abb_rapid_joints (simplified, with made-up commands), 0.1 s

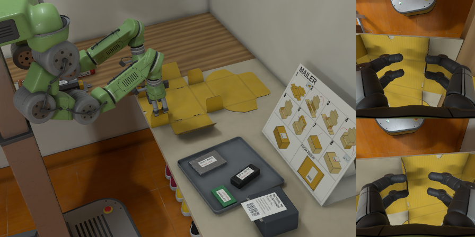R joints -14 -41 87 59 55 -123 -23, 416 -59 72, 4 22 -98, 12 97 22, 39, tips 18 -23 126, 18 32 131, -18 31 131, -18 -23 126. L joints -3 -24 66 70 70 -145 -32, 440 126 73, 0 -20 -98, 13 97 -20, 40, tips 19 24 125, 18 -31 131, -18 -32 131, -18 27 126. Torso joints 704. Base. Camera -62 -1528 1134, 29 75 -59, 90 -42 -10
T_ROB_R: MoveAbsJ [-14.2,-40.9,87.0,58.6,54.7,-123.4,-23.1], v10, fine, tool0;
T_ROB_R: g_MoveTo 39.3;
T_ROB_R: Set_thumb [18.1,-23.4,125.7];
T_ROB_R: Set_index [18.4,31.9,130.7];
T_ROB_R: Set_middle [-18.4,31.4,130.6];
T_ROB_R: Set_ring [-18.4,-23.4,125.6];
T_ROB_L: MoveAbsJ [-3.1,-24.4,66.2,70.3,70.5,-145.0,-31.7], v10, fine, tool0;
T_ROB_L: g_MoveTo 39.6;
T_ROB_L: Set_thumb [18.6,24.1,125.3];
T_ROB_L: Set_index [18.4,-31.5,130.6];
T_ROB_L: Set_middle [-18.4,-31.7,130.8];
T_ROB_L: Set_ring [-18.4,27.0,126.1];
Set_torso [704.4];
Set_base [0.0,0.0,0.0];

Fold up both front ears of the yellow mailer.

T_ROB_R: MoveAbsJ [-12.4,-40.7,81.9,60.3,57.2,-115.6,-29.2], v300, fine, tool0;
T_ROB_R: g_MoveTo 46.6;
T_ROB_R: Set_thumb [18.0,-31.3,132.5];
T_ROB_R: Set_index [18.4,32.0,130.6];
T_ROB_R: Set_middle [-18.4,31.5,130.5];
T_ROB_R: Set_ring [-18.4,-31.6,132.2];
T_ROB_L: MoveAbsJ [-1.3,-23.6,61.7,69.8,73.9,-139.4,-36.2], v300, fine, tool0;
T_ROB_L: g_MoveTo 48.1;
T_ROB_L: Set_thumb [18.2,33.3,132.3];
T_ROB_L: Set_index [18.4,-31.6,130.5];
T_ROB_L: Set_middle [-18.4,-31.8,130.7];
T_ROB_L: Set_ring [-18.4,31.2,132.1];
Set_torso [702.4];
Set_base [-0.3,0.0,0.0];
